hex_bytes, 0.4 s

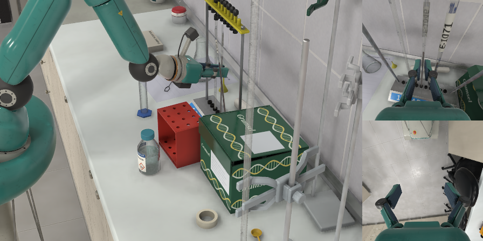R -554 657 850, 0 100 0, 99 0 13, 96. L 87 763 1383, 82 32 48, 51 -1 -86, 9. Camera 934, -1 55 83, 100 2 0

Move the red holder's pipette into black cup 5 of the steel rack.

800800800800800800000800800800800800800CCD
